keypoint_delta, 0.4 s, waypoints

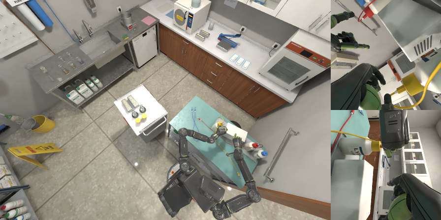R 757 1303 243, 70 60 40, -33 -23 92, 71, tips 15 -12 123, 15 104 124, 7 43 74, -10 40 66, -21 39 60. L 621 1296 392, 27 -1 96, -96 9 27, 12, tips 17 -28 107, 18 -66 107, 6 -44 74, -10 -40 66, -22 -39 60. Base. Camera 1513, 0 91 40, 100 -1 0

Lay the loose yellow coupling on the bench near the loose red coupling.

R500500500502501496499499504t500500500i500501499m500500500r500500499l501500499 L478475453i500500500m500500500r500500499l500500500 B500500500
